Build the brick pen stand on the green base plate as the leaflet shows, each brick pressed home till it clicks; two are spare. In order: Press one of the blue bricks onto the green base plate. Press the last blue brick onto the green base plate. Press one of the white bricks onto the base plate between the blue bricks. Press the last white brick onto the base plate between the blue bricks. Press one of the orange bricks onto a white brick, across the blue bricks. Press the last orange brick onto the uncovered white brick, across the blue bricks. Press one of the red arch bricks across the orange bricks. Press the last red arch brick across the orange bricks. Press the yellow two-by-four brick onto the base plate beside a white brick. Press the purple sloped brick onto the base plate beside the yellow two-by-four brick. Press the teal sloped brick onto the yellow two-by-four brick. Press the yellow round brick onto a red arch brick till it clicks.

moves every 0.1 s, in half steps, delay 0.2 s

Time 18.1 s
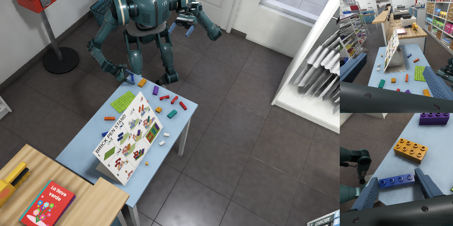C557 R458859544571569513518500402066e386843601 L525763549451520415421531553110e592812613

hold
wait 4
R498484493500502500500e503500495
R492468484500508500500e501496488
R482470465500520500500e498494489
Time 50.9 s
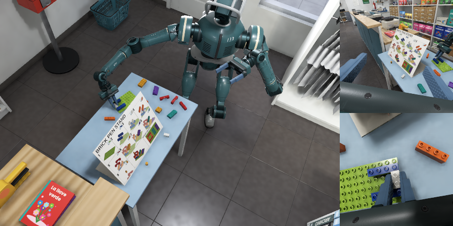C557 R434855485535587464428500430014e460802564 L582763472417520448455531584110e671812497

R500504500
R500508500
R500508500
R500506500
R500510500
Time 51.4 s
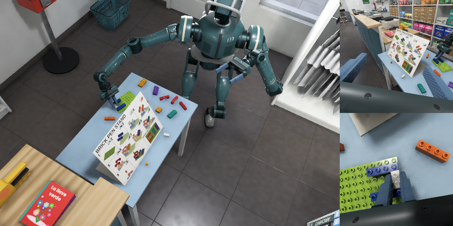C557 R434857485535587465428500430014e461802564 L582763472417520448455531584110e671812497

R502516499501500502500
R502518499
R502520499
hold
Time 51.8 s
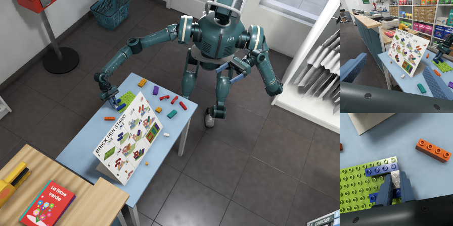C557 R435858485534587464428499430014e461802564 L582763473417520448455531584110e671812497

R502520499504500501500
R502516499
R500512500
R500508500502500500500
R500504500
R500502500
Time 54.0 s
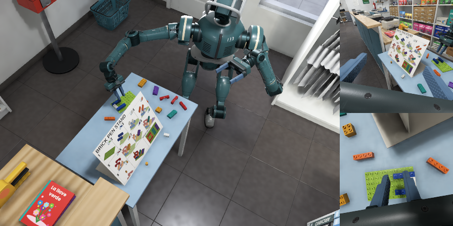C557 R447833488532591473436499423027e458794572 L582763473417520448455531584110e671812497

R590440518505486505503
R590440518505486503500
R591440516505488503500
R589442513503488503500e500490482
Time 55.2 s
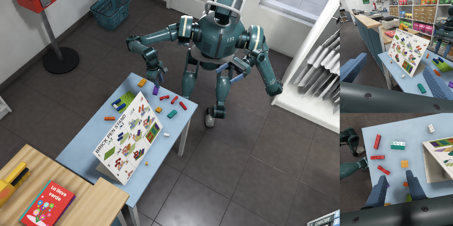C557 R504804488526596488458500409037e461790556 L582763472417520448455531584110e671812497

R523560413501490502503
R512564415500490502500
R506568415499490504500
R504568415499492504500
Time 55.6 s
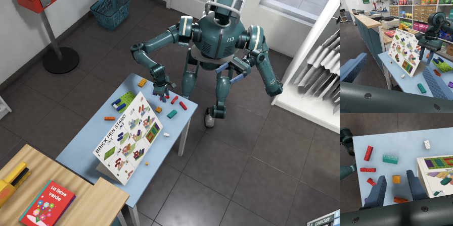C557 R512815471524597492465501406040e469791540 L582763472417520448455531584110e671812497

R505568413499492504500
R504568417499492504500
R503574420499490504500
R501582428499490504500
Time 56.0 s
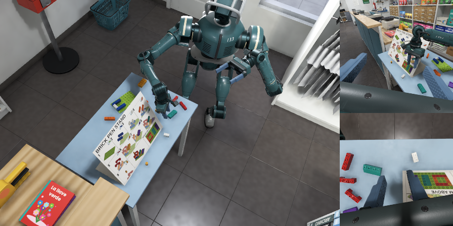C557 R514828453523597494472501404040e480794528 L582763472417520448455531584110e671812497

R501580445499492504500
R499566471
R497548489498498501500
R495530497
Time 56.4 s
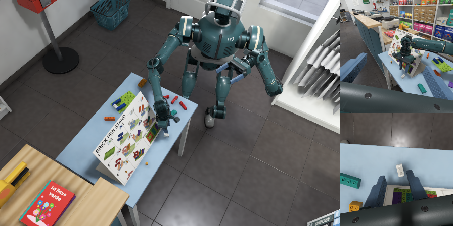C557 R515844440521598496478501402040e494796517 L582763472417520448455531584110e671812497

R497516497
R498506500
hold
hold
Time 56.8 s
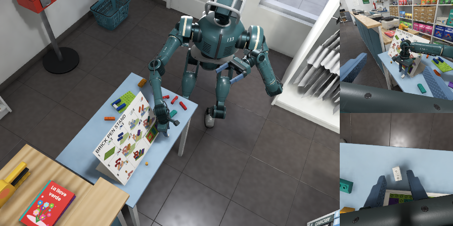C557 R515850439521598496479500402040e496799516 L582763472417520448455531584110e671812497

hold
R500516500500500500490
R498532500500498500485
R498540500
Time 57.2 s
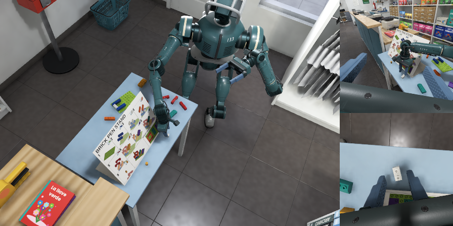C557 R515850439520598495479500402040e496799516 L582763472417520448455531584110e671812497

R500536500
R502528500
R500520500
R500512500
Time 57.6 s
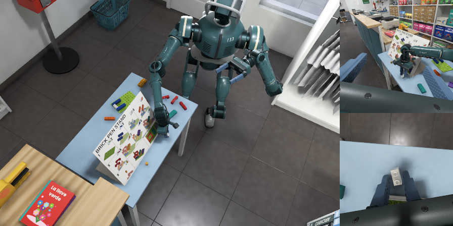C557 R514858439521598496479500402025e497802516 L582763472417520448455531584110e671812497

hold
hold
R500500500500500500483
hold
hold
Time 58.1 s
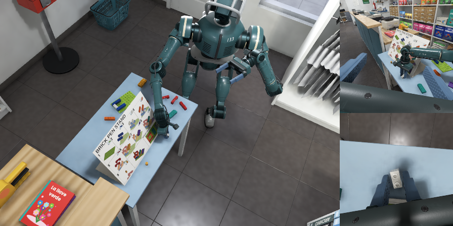C557 R514860439521598496479500402025e498803516 L582763472417520448455531584110e671812497

hold
hold
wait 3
R500482500
R501462504500502502500
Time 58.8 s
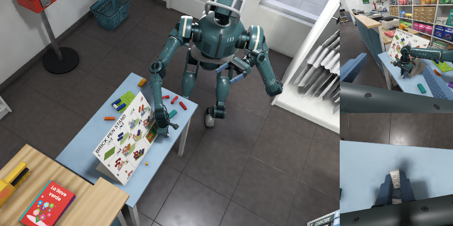C557 R514860439521598496479500402014e498803516 L582763472417520448455531584110e671812497

R503440521500506502500
R508428543502508500500
R515432567502510500500
R518448587502512500500
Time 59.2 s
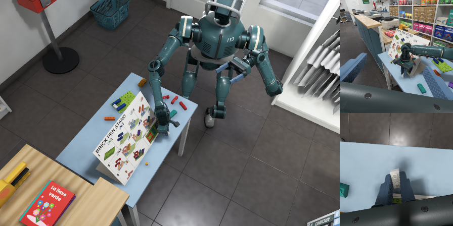C557 R515853441519598495478499403014e494801518 L582763472417520448455531584110e671812497

R520464597502512499500
R521470602502512499500
R522474604502512500500
R520476604502512500500
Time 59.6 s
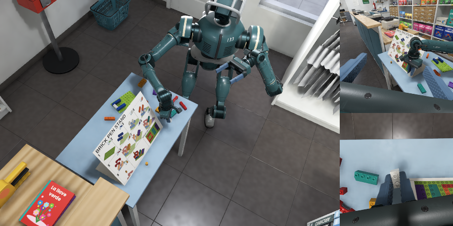C557 R517842455518598493471499404014e479800529 L582763472417520449456531584110e671812497

R516476605502512499500
R510478603502510499500
R494482601502510499500
R474484599502512499500
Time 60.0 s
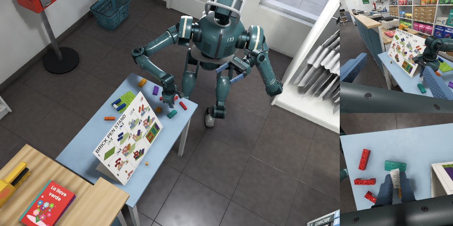C557 R521835479517598492461499408014e469799543 L582763472417520449456531584110e671812497

R447492584502512499500
R423500564502512500500
R406510539502512500500
R396516520502512500500
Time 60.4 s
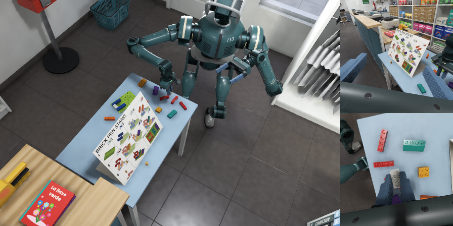C557 R516832499517598491454499411014e460795561 L582763473417520449456531584110e671812497

R395518501500512500500
R398520490500512500500
R395522485500514500500
R395522483498514500500
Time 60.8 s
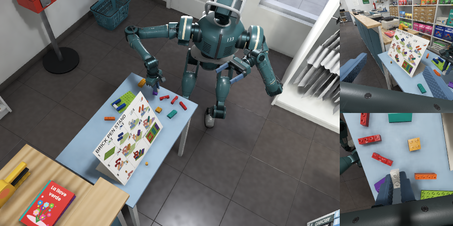C557 R495835504516598490446500416014e457790578 L582763473417520449456531584110e671812497

R397522483498512500500
R396524481500512502500
R396524481500512502500
R398524481498512500500
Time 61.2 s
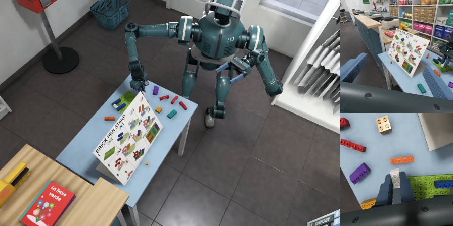C557 R476839500516598488439500420014e456789581 L582763473417520448455531584110e671812497

R403524483498512500500
R415524484498512501500
R439526487500508502500
R465526492500506502500
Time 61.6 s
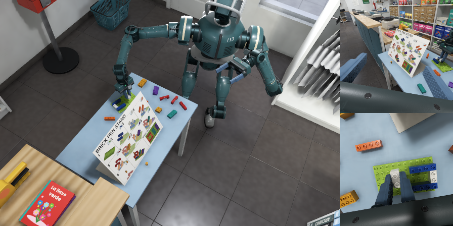C557 R451845496516598486432501427014e457792577 L582763473417520448455531584110e671812497

R486522497
R496514499
R500506500
hold
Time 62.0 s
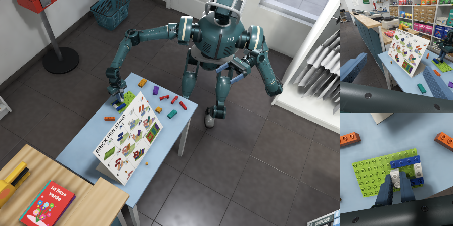C557 R443850494514598485429500430014e457794574 L582763472417520448455531584110e671812497

hold
R500500500
R500502500
R500508502
R501512502
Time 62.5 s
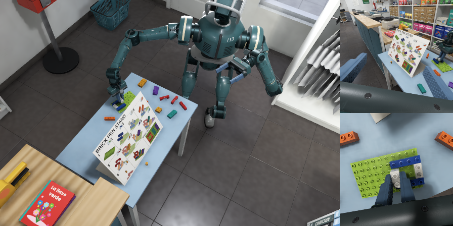C557 R443851494514598485429500430014e457794574 L582763472417520448455531584110e671812497

R501512502
R502508500
R500506500
R500508500
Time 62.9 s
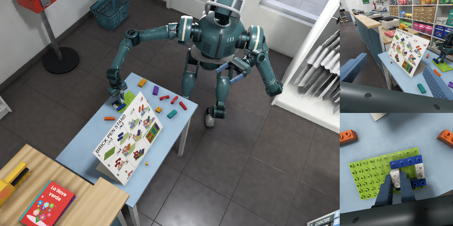C557 R443853494514598485429500430014e457794574 L582763472417520448455531584110e671812497

R500510500
R500512500
R500512500
R500510500
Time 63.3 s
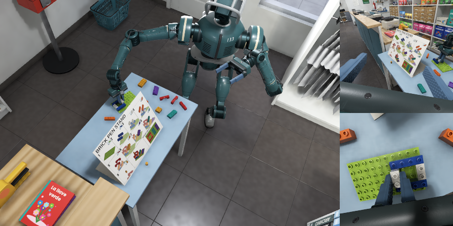C557 R443855494514598485429500430014e458795574 L582763472417520448455531584110e671812497

hold
hold
hold
R500504500
R500506500
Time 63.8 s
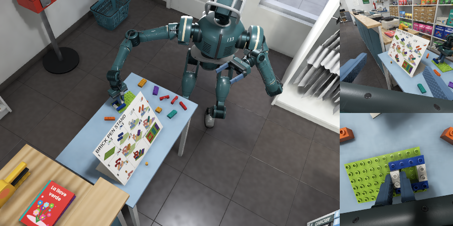C557 R443856494514598485429500430014e458795574 L582763472417520448455531584110e671812497

R500506500
R500506500
R500510500
R500514500
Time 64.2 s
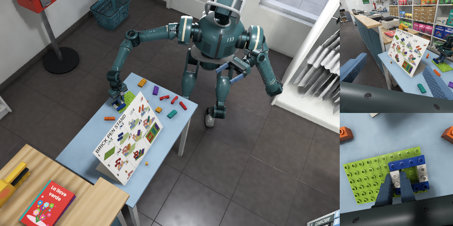C557 R443857494514598485429500430014e458796573 L582763472417520448455531584110e671812497

R502520499
R502520499
R502520499
hold
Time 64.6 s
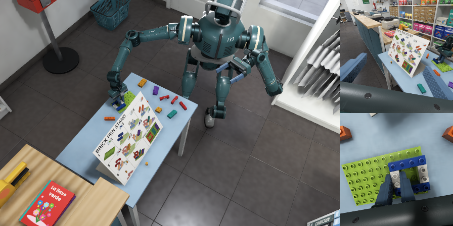C557 R443858494514598484428499430014e458796573 L582763473417520448455531584110e671812497

R502516500
R500512500
R500506500
R500502500
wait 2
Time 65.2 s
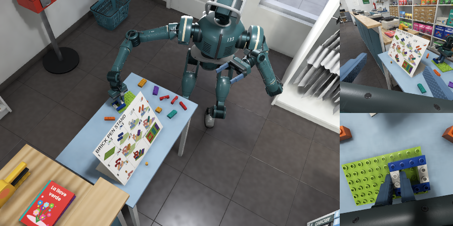C557 R443858494514598484428499430014e458796573 L582763473417520448455531584110e671812497

hold
R500500500500500500510
hold
hold
hold
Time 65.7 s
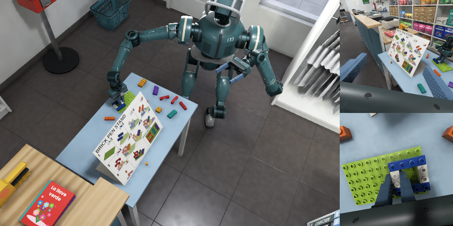C557 R443858494514598485429500430014e458796573 L582763472417520448455531584110e671812497

R500490500
R500470500
R499454496497504497512
R495454486494514492500
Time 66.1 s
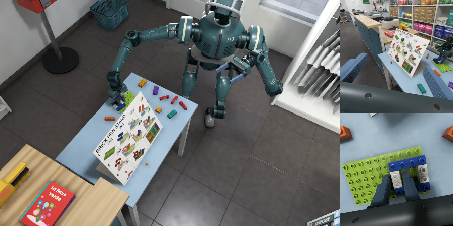C557 R443858494514598485429500430024e458796574 L582763472417520448455531584110e671812497

R489464477488522489515e499488498
R486472466484528488500
R479480460482530489514
R478490456482530489500
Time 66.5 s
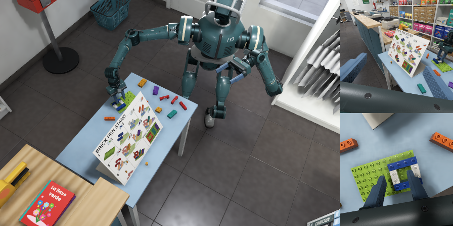C557 R442849491518596479423500437045e457794574 L582763472417520448455531584110e671812497

R476496453482528491514
R476500453482528491500
R476504455481530493515
R474506455481530493500
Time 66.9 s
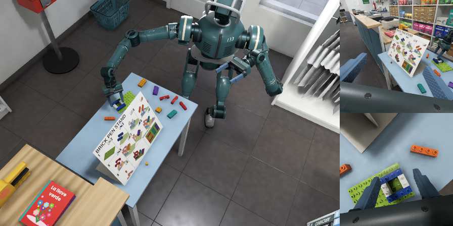C557 R438846484519592465412500453064e458794571 L582763472417520448455531584110e671812497

R474506455481530495510
R474506455478530497500
R475506457480528497500
R474506461482526498500
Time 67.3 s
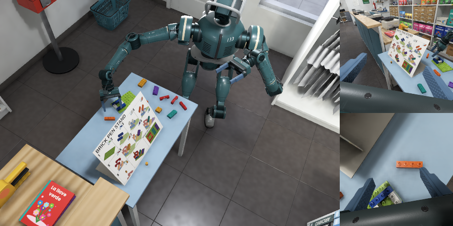C557 R432847472514584447403500475090e459797568 L582763472417520448455531584110e671812497

R479504468485520501500
R488504481490514500500
R494502490
R497500497498502501500
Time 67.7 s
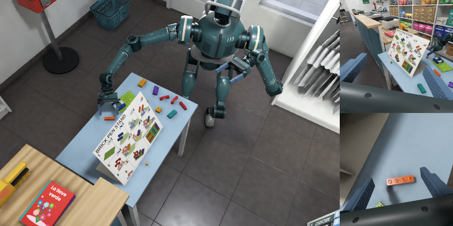C557 R427848464504576435400500493090e460800566 L582763472417520448455531584110e671812497

hold
hold
hold
R504520501500500500492
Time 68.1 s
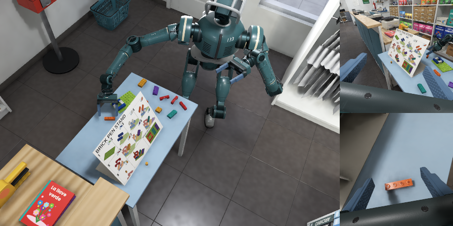C557 R426848463502574433400500497090e460800566 L582763472417520448455531584110e671812497

R506540501500500500488
R504544501
R502536500
R500526500
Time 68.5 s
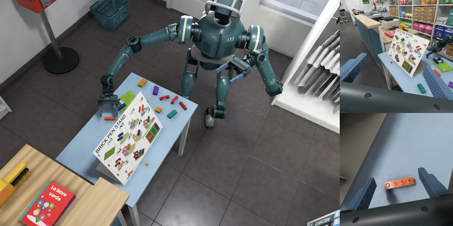C557 R427852463502574433400500496078e460802566 L582763473417520448455531584110e671812497

R500518500
R500508500
hold
R500500500
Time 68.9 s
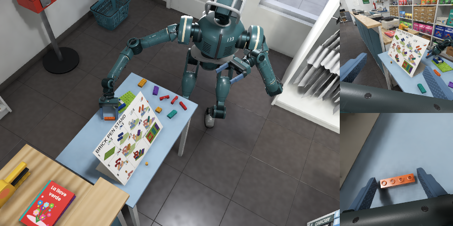C557 R427858463502574433400500497078e461804565 L582763472417520448455531584110e671812497

R500500500500500500476
hold
hold
hold
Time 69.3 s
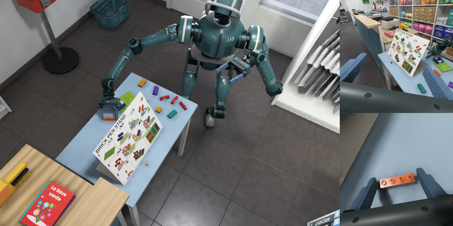C557 R427859463502574433400500497072e461804565 L582763472417520448455531584110e671812497

hold
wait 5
R500482500500504500500
R498464501500508500500
R497456505500518500500
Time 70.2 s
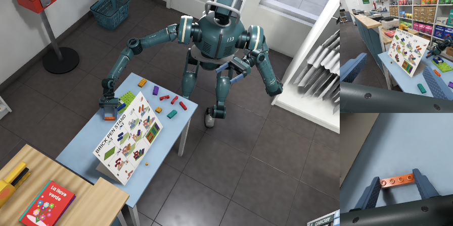C557 R427859463502574433400500496062e461804565 L582763472417520448455531584110e671812497

R500460510500530500500
R502462519500536500500
R506468526500536500500
R510478533500536498500
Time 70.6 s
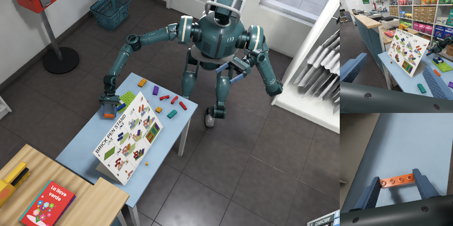C557 R427851464493574433400500510062e459799569 L582763472417520448455531584110e671812497

R511486538500536498500
R512494542500536498500
R512500542500536500500
R513502540500538500500
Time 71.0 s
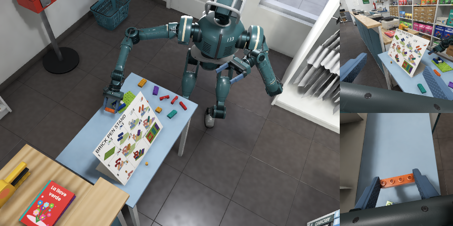C557 R429845471476574437406500535062e457793578 L582763472417520448455531584110e671812497

R513504540500538500500
R513508540500536500500
R510512535500532500500
R505518522500520500500
